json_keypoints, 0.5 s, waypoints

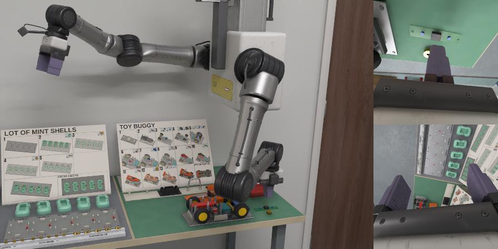R 703 20 1334, 29 11 -95, 34 -94 0, 94. L -79 111 848, 0 0 -100, -100 3 0, 0. Base. Camera 659 1392 1496, -29 -92 -25, -96 29 2
{"right": {"points": [668.7, 7.2, 1447.8, 683.8, 73.5, 1333.7, 723.1, -33.5, 1333.6]}, "left": {"points": [-79.2, 111.5, 968.5, -89.0, 111.5, 848.5, -69.0, 110.9, 848.5]}, "base": [0.0, 0.0, 0.000]}

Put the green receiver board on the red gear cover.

{"right": {"points": [668.7, 7.2, 1447.7, 683.8, 73.6, 1333.6, 723.0, -33.4, 1333.5]}, "left": {"points": [-78.7, 111.9, 916.6, -100.0, 112.3, 796.6, -57.0, 111.1, 796.7]}, "base": [-0.3, 0.0, 0.000]}
